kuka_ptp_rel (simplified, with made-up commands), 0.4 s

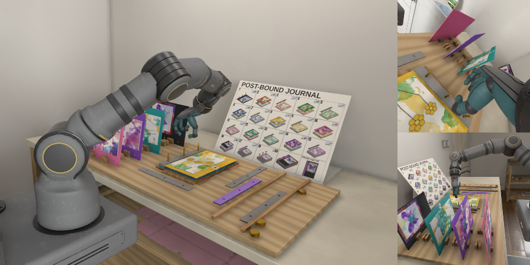R joints 41 50 59 77 -4 72 -87, 514 66 930, -1 0 -100, -9 100 0, 18, tips 14 18 91, 14 60 91, 5 37 63. Torso joints 490. Base. Camera -280 -631 1254, 75 60 -28, 64 -77 5

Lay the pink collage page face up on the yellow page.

PTP_REL {A1 -0.08, A2 -0.10, A3 -0.01, A4 -0.17, A5 0.08, A6 0.16, A7 0.07}
GRIP(17.5)
